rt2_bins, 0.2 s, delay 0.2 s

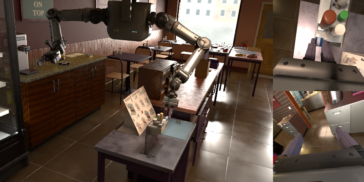R 497 -399 502, 96 14 -24, 9 -97 -22, 94. L 395 376 208, 45 -10 -89, -20 -98 0, 19. Base. Camera 1877 452 860, -93 -18 -32, -21 98 6

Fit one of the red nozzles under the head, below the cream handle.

0 128 128 128 128 128 128 0 128 128 128 128 128 128 167 128 128 128
